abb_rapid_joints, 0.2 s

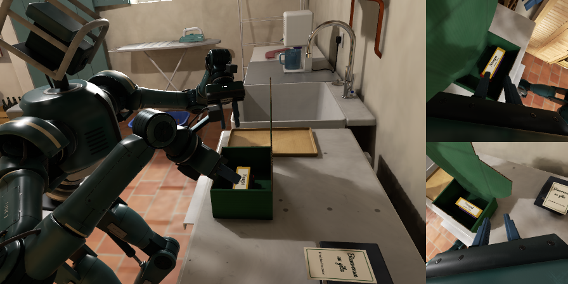R joints 70 58 -45 113 -96 77 7, 507 -202 192, 52 45 -73, 67 -74 2, 30. L joints 68 32 -38 104 -93 93 -11, 478 68 192, 18 -62 -76, -96 -28 0, 30. Torso joints 314. Base. Camera 599 -767 554, -19 88 -44, 98 16 -9
T_ROB_R: MoveAbsJ [70.1,57.9,-44.5,112.8,-95.9,77.2,7.2], vmax, fine, tool0;
T_ROB_R: g_MoveTo 29.8;
T_ROB_L: MoveAbsJ [68.2,31.6,-38.2,104.0,-93.0,92.6,-10.8], vmax, fine, tool0;
T_ROB_L: g_MoveTo 30.2;
Set_torso [314.1];
Set_base [0.0,0.0,0.0];

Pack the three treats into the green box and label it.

T_ROB_R: MoveAbsJ [73.0,52.8,-44.9,100.9,-88.9,81.5,-10.6], vmax, fine, tool0;
T_ROB_L: MoveAbsJ [69.7,35.4,-36.0,97.7,-87.6,97.0,-21.2], vmax, fine, tool0;
Set_base [0.1,0.2,0.0];
